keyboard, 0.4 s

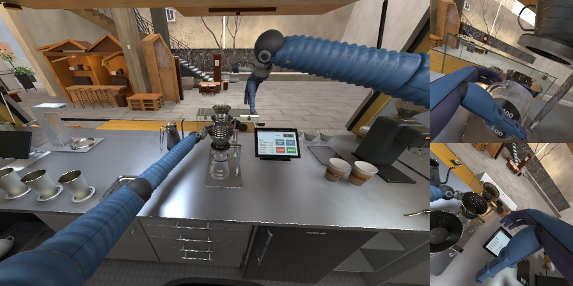R 152 203 615, 0 100 0, 5 0 100, 116, tips 15 -27 139, 23 111 142, 6 111 142, -11 111 137. L 40 530 977, 91 33 24, 21 13 -97, 116, tips 15 27 139, 23 -110 142, 6 -111 142, -11 -111 138. Camera 608, 0 54 84, 100 0 0

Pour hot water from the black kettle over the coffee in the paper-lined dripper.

L> d6 f1 w1
